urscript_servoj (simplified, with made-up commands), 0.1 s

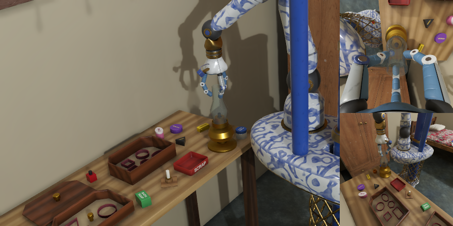R joints -50 3 -25 125 2 52 39, 361 144 236, 1 0 -100, 97 -25 1, 36, tips 0 -25 146, 23 12 146, -24 13 146. Torso joints 521. Base. Camera -974 1149 978, 78 -46 -43, -55 -82 -13
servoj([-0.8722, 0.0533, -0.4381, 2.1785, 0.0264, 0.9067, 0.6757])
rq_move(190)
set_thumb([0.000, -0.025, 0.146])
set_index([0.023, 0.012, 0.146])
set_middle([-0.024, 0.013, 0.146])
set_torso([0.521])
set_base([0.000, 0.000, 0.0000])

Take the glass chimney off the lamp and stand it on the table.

servoj([-0.8740, 0.0258, -0.4337, 2.1498, 0.0109, 0.9605, 0.6910])
rq_move(217)
set_thumb([0.000, -0.004, 0.135])
set_index([-0.006, -0.003, 0.129])
set_middle([0.005, -0.003, 0.129])
set_base([0.000, 0.000, 0.0001])
